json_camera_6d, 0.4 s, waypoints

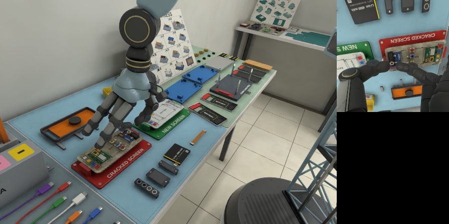R -101 39 658, -14 84 52, -70 28 -65, 12, tips 0 -18 158, 30 125 157, 0 17 160, -30 125 157. Camera 1285, 10 -82 -56
{"arm": {"position": [-0.101, 0.039, 0.658], "rotation": [0.697, 0.459, -0.551, -0.703, 0.284, -0.653], "gripper": 0.012, "thumb": [0.000, -0.018, 0.158], "index": [0.030, 0.125, 0.157], "middle": [0.000, 0.017, 0.160], "ring": [-0.030, 0.125, 0.157]}}

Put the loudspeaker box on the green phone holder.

{"arm": {"position": [-0.099, 0.058, 0.673], "rotation": [0.813, 0.393, -0.431, -0.567, 0.361, -0.741], "gripper": 0.012, "thumb": [0.000, -0.019, 0.158], "index": [0.030, 0.124, 0.157], "middle": [0.000, 0.017, 0.160], "ring": [-0.030, 0.125, 0.157]}}
